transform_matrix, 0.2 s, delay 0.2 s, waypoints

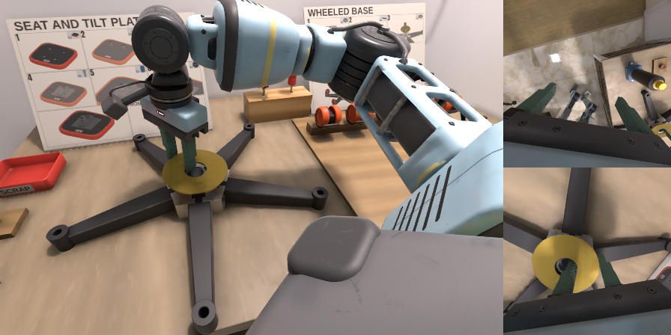R 537 -270 76, 8 2 -100, 100 3 8, 40. L 502 264 275, 0 0 -100, 44 -90 1, 110. Base. Head -52 40. Camera 206 -67 361, 47 -60 -65, -79 -62 0
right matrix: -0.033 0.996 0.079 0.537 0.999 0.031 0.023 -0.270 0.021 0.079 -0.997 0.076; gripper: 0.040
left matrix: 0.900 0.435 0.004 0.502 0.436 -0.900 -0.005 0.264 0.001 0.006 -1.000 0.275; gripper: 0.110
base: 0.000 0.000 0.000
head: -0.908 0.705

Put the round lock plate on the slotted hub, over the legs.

right matrix: -0.033 0.997 0.077 0.537 0.999 0.031 0.026 -0.270 0.023 0.077 -0.997 0.073; gripper: 0.001
left matrix: 0.902 0.431 0.003 0.502 0.431 -0.902 -0.004 0.264 0.001 0.005 -1.000 0.275
head: -0.906 0.700
